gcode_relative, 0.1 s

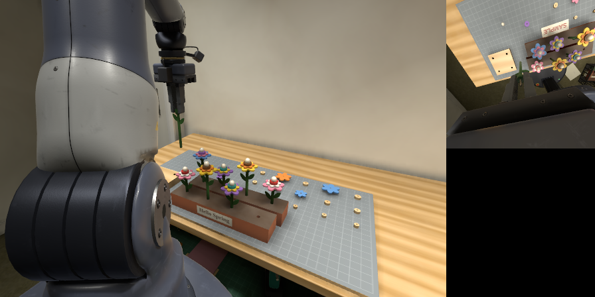R 442 237 282, 0 1 -100, -1 -100 -1, 15. Base. Camera -31 -192 421, 79 47 -39, 50 -86 -1

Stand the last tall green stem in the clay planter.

G91 G1 X-4.2 Y-22.9 Z6.8 A0.0 B0.0 C0.0 S9.3
